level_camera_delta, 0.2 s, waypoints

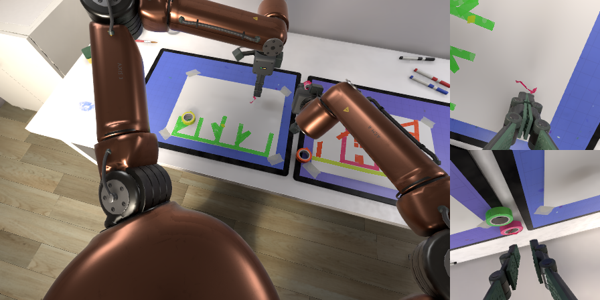R 277 581 509, 22 53 82, -97 0 26, 21. L 117 612 525, 0 100 0, 17 0 99, 0. Camera 1413, 0 90 43, 100 0 0

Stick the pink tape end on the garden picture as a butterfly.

R500500500500500500500 L488509504500512500500
